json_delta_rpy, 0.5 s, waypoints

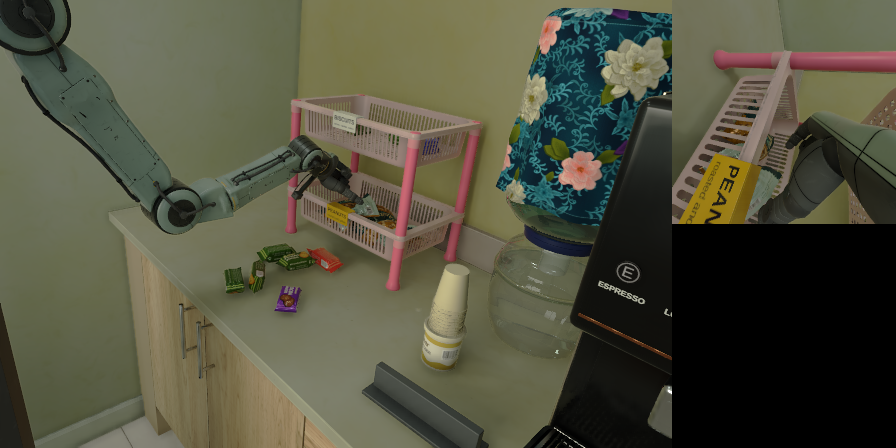R 820 -155 163, 63 -51 -59, 63 78 0, 66, tips 20 -2 149, 19 114 150, 8 53 89, -13 48 80. Base. Camera -292 -818 632, 77 49 -40, 56 -82 8

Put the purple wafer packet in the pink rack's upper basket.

{"arm": {"position": {"x": -22.2, "y": 4.7, "z": 47.2}, "rotation": {"roll": -13.5, "pitch": -15.7, "yaw": 2.0}, "thumb": {"thumb_x": 0.0, "thumb_y": -0.4, "thumb_z": -0.5}, "index": {"index_x": -0.1, "index_y": -0.4, "index_z": -0.1}, "middle": {"middle_x": 0.0, "middle_y": 0.0, "middle_z": 0.1}, "ring": {"ring_x": 0.0, "ring_y": 0.4, "ring_z": -0.4}}}
